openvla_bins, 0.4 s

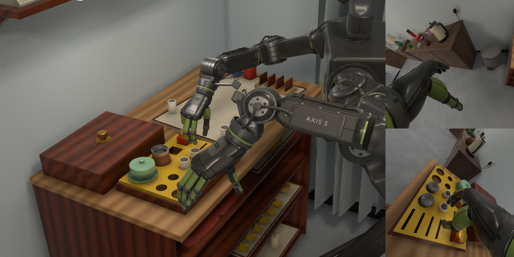R 20 24 1702, 4 88 46, -63 38 -68, 46, tips 15 16 125, 23 78 126, 7 77 125, -10 40 66, -21 40 59. L 39 135 1097, 6 87 49, 98 -15 16, 96, tips 15 12 123, 21 -106 124, 4 -106 125, -13 -107 122, -28 -104 102. Base. Camera 1750, -6 -87 -49

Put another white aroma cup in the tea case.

169 96 180 131 116 121 123 128 128 128 128 128 128 128 128 128 128 128 128 128 128 128 128 128 128 128 128 128 255 128 128 128 128 128 128 128 128 128 128 128 128 128 128 128 128 128 128
